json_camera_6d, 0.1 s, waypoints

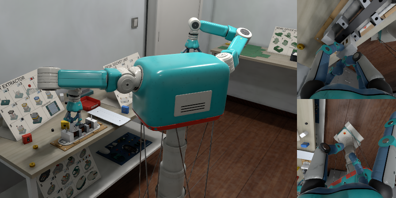R 257 -240 1890, -4 91 42, 41 39 -82, 19, tips 0 -16 123, 93 0 111, 0 16 123, -96 0 108. L -390 125 1630, -9 94 34, 57 -23 79, 0, tips 0 -18 98, 16 0 124, 0 -19 87, -17 0 124. Base. Camera 912, 4 -91 -41
{"right": {"position": [0.257, -0.240, 1.890], "rotation": [0.911, -0.137, 0.390, 0.411, 0.395, -0.822], "gripper": 0.019, "thumb": [0.000, -0.016, 0.123], "index": [0.093, 0.000, 0.111], "middle": [0.000, 0.016, 0.123], "ring": [-0.096, 0.000, 0.108]}, "left": {"position": [-0.390, 0.125, 1.630], "rotation": [-0.815, -0.266, 0.516, 0.573, -0.233, 0.786], "gripper": 0.000, "thumb": [0.000, -0.018, 0.098], "index": [0.016, 0.000, 0.124], "middle": [0.000, -0.019, 0.087], "ring": [-0.017, 0.000, 0.124]}, "base": [0.000, 0.000, 0.000]}

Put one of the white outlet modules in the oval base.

{"right": {"position": [0.257, -0.240, 1.890], "rotation": [0.908, -0.143, 0.394, 0.417, 0.399, -0.817], "gripper": 0.018, "thumb": [0.000, -0.016, 0.123], "index": [0.096, 0.000, 0.108], "middle": [0.000, 0.016, 0.123], "ring": [-0.096, 0.000, 0.109]}, "left": {"position": [-0.390, 0.127, 1.630], "rotation": [-0.815, -0.269, 0.514, 0.576, -0.267, 0.773], "gripper": 0.000, "thumb": [0.000, -0.022, 0.090], "index": [0.008, 0.000, 0.121], "middle": [0.000, -0.019, 0.091], "ring": [-0.011, 0.000, 0.122]}, "base": [-0.001, 0.000, 0.001]}
